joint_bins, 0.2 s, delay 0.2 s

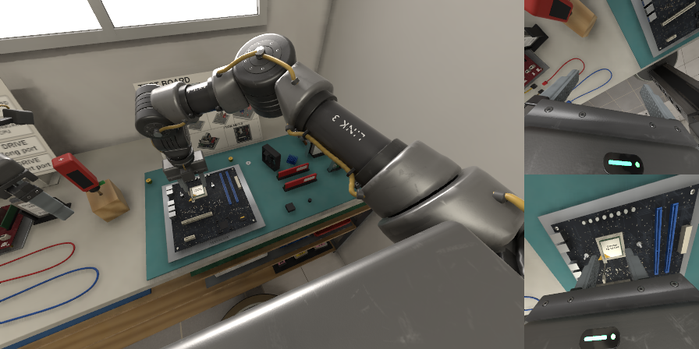R joints 101 -12 -114 70 -69 18 -9, 540 50 71, 1 0 -100, 2 -100 0, 47. L joints 138 40 -125 120 -71 30 119, 450 300 255, -1 0 -100, -71 -71 0, 110. Torso joints 730. Base. Head -20 51. Camera 122 -26 570, 59 -22 -77, -35 -94 0

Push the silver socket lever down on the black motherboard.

137 124 121 134 137 137 77 16 128 128 128 128 128 128 128 255 128 128 128 128 128 128
